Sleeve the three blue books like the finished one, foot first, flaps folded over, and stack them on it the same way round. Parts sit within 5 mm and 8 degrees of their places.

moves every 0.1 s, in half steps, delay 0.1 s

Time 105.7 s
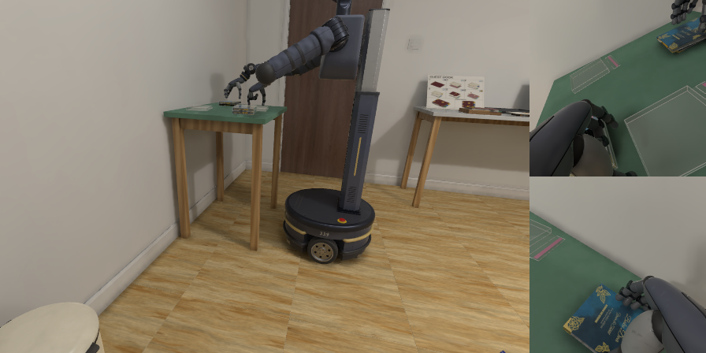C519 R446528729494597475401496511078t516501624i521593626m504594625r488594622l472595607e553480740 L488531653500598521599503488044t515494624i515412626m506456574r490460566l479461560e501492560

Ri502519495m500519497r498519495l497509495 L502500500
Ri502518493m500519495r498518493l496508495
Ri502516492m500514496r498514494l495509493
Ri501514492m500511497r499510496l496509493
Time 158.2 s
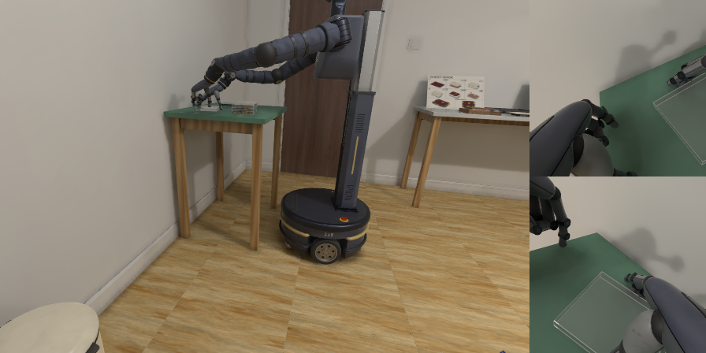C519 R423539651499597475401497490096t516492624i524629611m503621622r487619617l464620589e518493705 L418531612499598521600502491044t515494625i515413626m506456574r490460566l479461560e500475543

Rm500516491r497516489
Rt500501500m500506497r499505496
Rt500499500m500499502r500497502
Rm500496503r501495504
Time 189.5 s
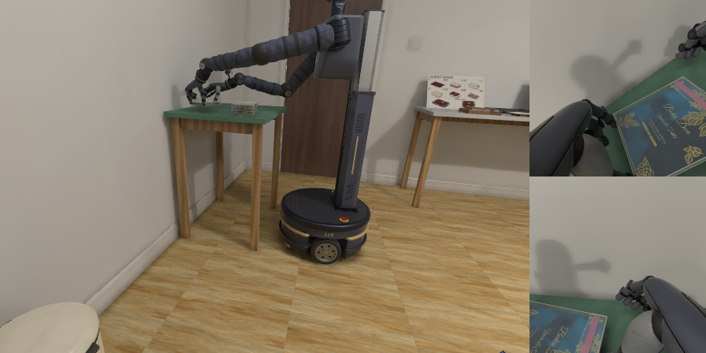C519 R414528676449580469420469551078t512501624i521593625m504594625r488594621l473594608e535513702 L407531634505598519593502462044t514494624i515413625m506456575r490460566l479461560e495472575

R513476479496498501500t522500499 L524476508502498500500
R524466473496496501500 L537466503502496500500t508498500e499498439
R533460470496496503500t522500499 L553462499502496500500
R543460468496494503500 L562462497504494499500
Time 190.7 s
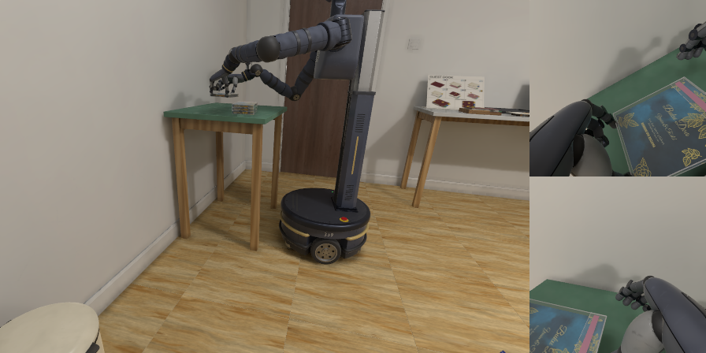C519 R444515663456581461412468535079t514499624i521593625m504594625r488594621l473594608e550519712 L444519620501598520598503480044t511493624i515412625m506456575r490460566l479461560e504471532

R563500458494492501500 L585498487502492498500
R563500458496492501500 L585500487502492498500t509498500
R562502458496490501500t521503500e533510502 L583500487502492498500t509498500
R560504461496490499500e533508504 L579502488502492500500
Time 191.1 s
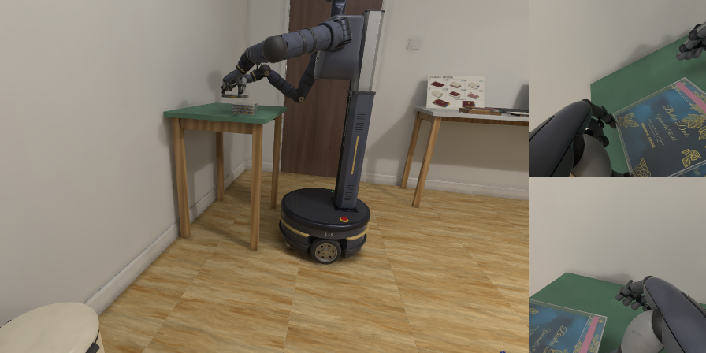C519 R456516657458581458410468529080t514499624i521593625m504594625r488594621l473594608e556521713 L459519615500598520599503487043t510493624i515412625m506456575r490460566l479461560e508472525

R551506466494494499500e530510499 L566506492502494500500t508498500
R538508473494496499500t521503500e528512495 L550510495502496498500i503504501
R523510482 L530510499502498498500t508498501
R510510488t520503499 L515510503
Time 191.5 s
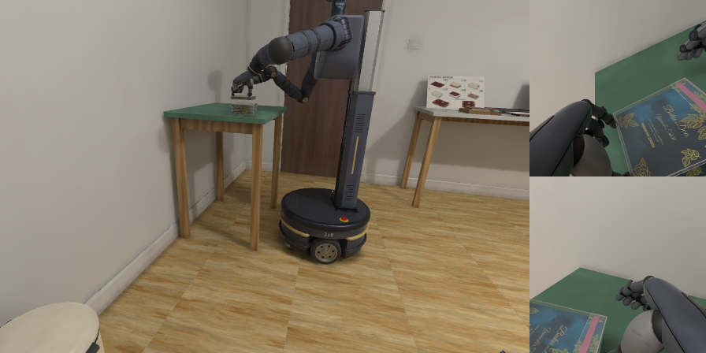C519 R466518653461581455408469523079t516500625i521593625m504594625r488594621l473594608e563522716 L471521611499598521600503493043t510493624i515412626m506456575r490460566l479461560e513474519

Rt518503499 L507506507i503504500
Rt517503499
hold
Rt515502500 Li503505500
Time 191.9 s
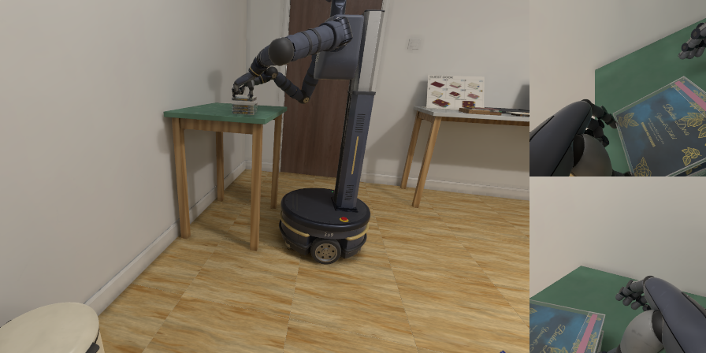C519 R466518653461581455408469524078t517501624i521593625m504594625r488594621l473594608e564522716 L472522610499598521600502493043t511493624i515412625m506456575r490460566l479461560e514474519

hold
R502504489496500501500t514502500 L504502509
R502508489 L503508508
R503514491t513502500 L505512507
R501516492 L505516505500500500500i503505501
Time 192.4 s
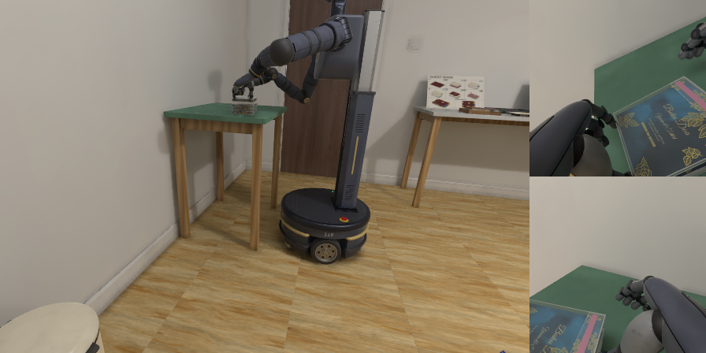C519 R466520653462580455408469523078t517500625i521593625m504594625r488594621l473594608e565522716 L472523610499598521600502493043t512493624i515413625m506456575r490460566l479461560e514475519

R501514496t512502500 L503514504
R500508502498500500500 L503508504t506498500
R501502508t510502500 L502500500
R502498512 L501496496i502503500
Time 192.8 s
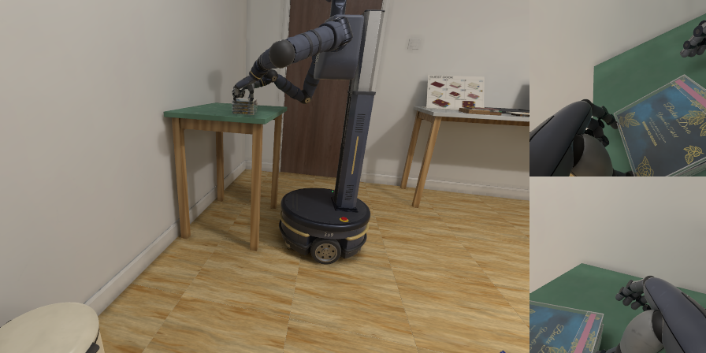C519 R466522654462580454408469522077t520501625i521593625m504594625r488594621l473594608e566522717 L472526610499598520600502494042t515493624i516414626m506456575r490460566l479461560e514476519

R503494514t505501500 L498494490
R503492514t501500500 L497492486i500499500
R502494510t493499500 L498494488t499501501i498497500
Rt490498500 Lt497502500i497496499
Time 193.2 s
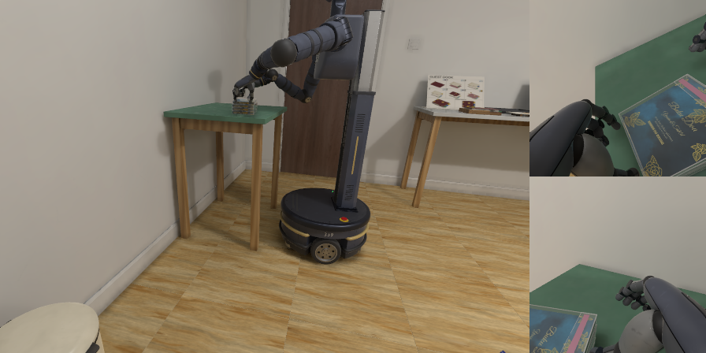C519 R467521657461580454408469523076t525502625i521593625m504594625r488594621l473594608e567521719 L472524608499598521600502493040t518491624i518416626m506456575r490460566l479461560e516475517

Lt497502500
Li499499500
Rt498500500
R501494504 L499494496
R501488508 L501488492
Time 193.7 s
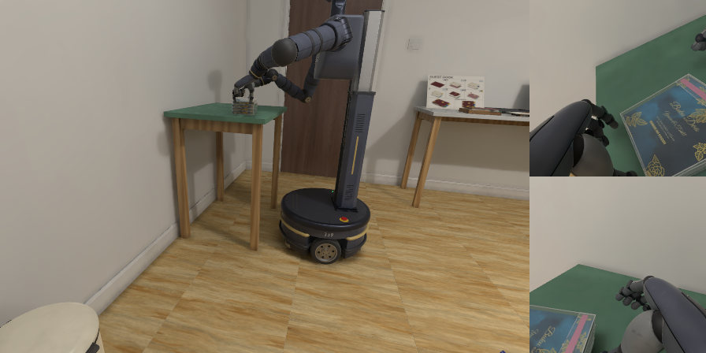C519 R467521657461580454408469523078t516500625i521593625m504594625r488594621l473594608e568521720 L472524607499598521600502493044t515493624i515413625m506456575r490460566l479461560e516475516

R505476517 L503476483e507478482
R513462526 L509462474e513470473
R524450532 L518452464e522466465
R533444535 L527446458
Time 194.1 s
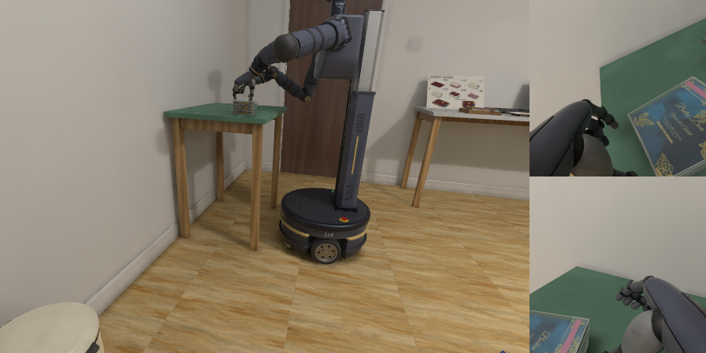C519 R469514662461580454408469523078t515501625i521593625m504594625r488594621l473594608e568518725 L473518603499598521600502493044t515493624i515413626m506456575r490460566l479461560e519469511

R539444536 L531442458
R541446535 L533444459
R534456528 L528456466
R522470520e507476529 L520470476
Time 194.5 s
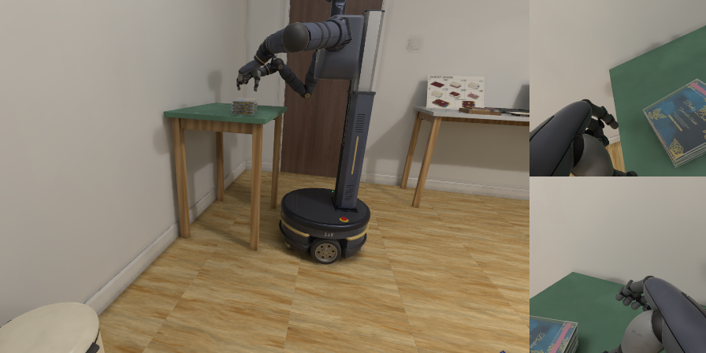C519 R476504669461580454408469523078t515501625i521593625m504594625r488594621l473594608e570514732 L479507595499598521600503493044t515493624i515413626m506456575r490460566l479461560e525464504

R512484510e504484520 L510482488
hold
L500500500
hold
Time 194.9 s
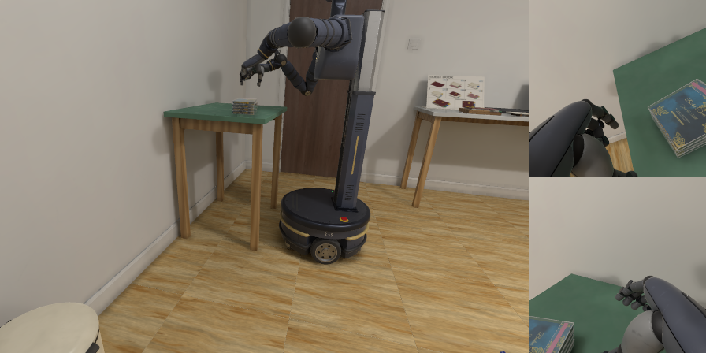C519 R479499671461580454408469523078t515501625i521593625m504594625r488594621l473594608e571510736 L482503591499598521600502493044t515493624i515413626m506456575r490460566l479461560e529461501

R500500500
hold
hold
hold
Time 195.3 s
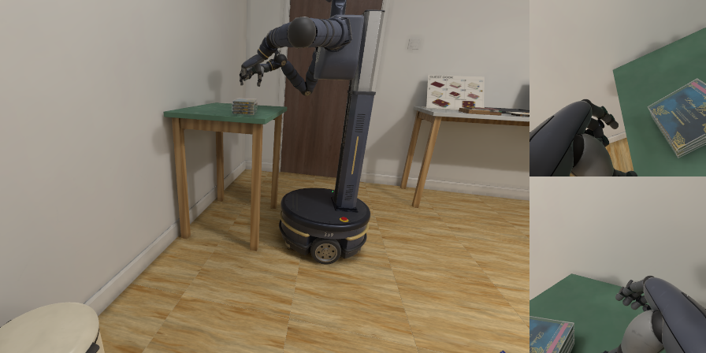C519 R479499671461580454408469523078t515501625i521593625m504594625r488594621l473594608e571510736 L482503591499598521600502493044t515493624i515413626m506456575r490460566l479461560e529461501

hold
hold
hold
hold
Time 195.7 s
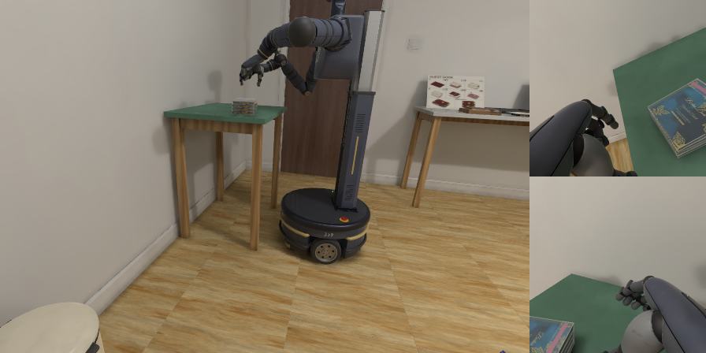C519 R479499671461580454408469523078t515501625i521593625m504594625r488594621l473594608e571510736 L482503591499598521600502493044t515493624i515413626m506456575r490460566l479461560e529461501

done
